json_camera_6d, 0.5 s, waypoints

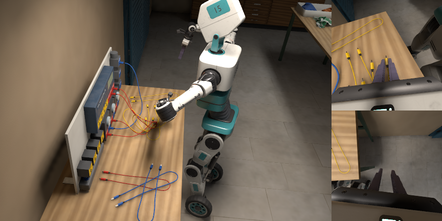R 117 -428 2416, -29 73 62, 26 -56 79, 32. L 21 24 2070, 12 25 96, 96 21 -18, 12. Base. Camera 1274, 6 -80 -59
{"right": {"position": [0.117, -0.428, 2.416], "rotation": [-0.920, -0.390, 0.024, 0.259, -0.561, 0.786], "gripper": 0.032}, "left": {"position": [0.021, 0.024, 2.070], "rotation": [0.247, -0.945, 0.215, 0.961, 0.210, -0.180], "gripper": 0.012}, "base": [0.000, 0.000, 0.000]}

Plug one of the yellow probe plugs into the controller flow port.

{"right": {"position": [0.117, -0.428, 2.416], "rotation": [-0.920, -0.390, 0.024, 0.259, -0.562, 0.786], "gripper": 0.032}, "left": {"position": [-0.062, 0.002, 1.939], "rotation": [-0.148, -0.967, 0.209, 0.966, -0.096, 0.240], "gripper": 0.000}, "base": [0.000, 0.000, 0.000]}
